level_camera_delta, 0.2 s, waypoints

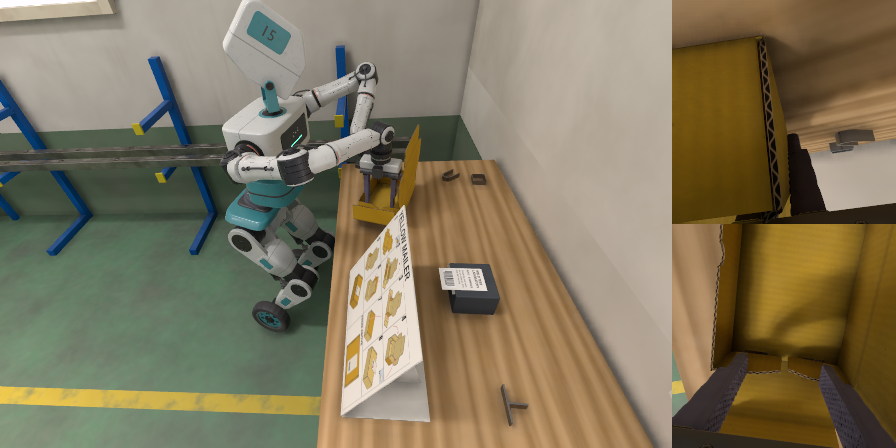R 103 740 968, 0 100 0, 93 0 -38, 77. L 230 785 1154, 80 51 -32, 37 0 93, 9. Base. Camera 820, -4 65 76, 100 7 0

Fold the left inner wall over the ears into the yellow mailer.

R500514499500500502501 L503522503501500503499 B500500500
